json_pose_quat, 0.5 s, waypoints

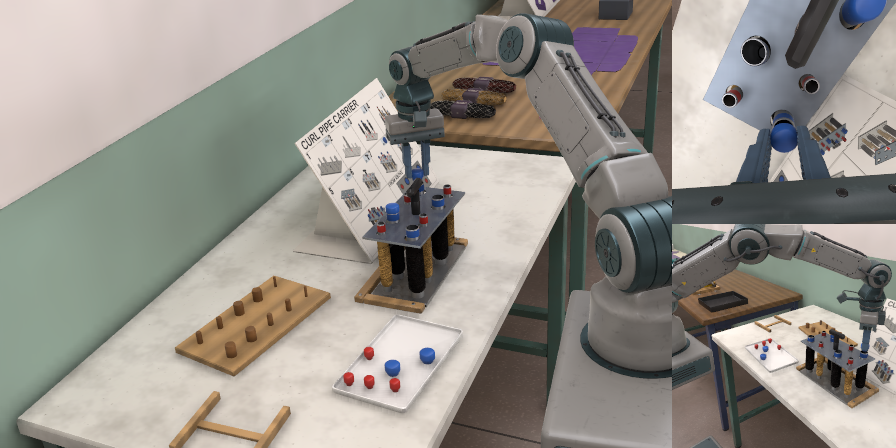R 518 -483 187, 1 0 -100, 87 48 0, 25. Base. Camera 62 1058 906, 35 -82 -46, -94 -34 -10
{"arm": {"position": [0.518, -0.483, 0.187], "rotation": [0.002, 0.508, 0.861, 0.001], "gripper": 0.025}, "base": [0.000, 0.000, 0.000]}

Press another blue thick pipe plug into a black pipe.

{"arm": {"position": [0.518, -0.483, 0.163], "gripper": 0.000}, "base": [0.000, 0.000, -0.001]}
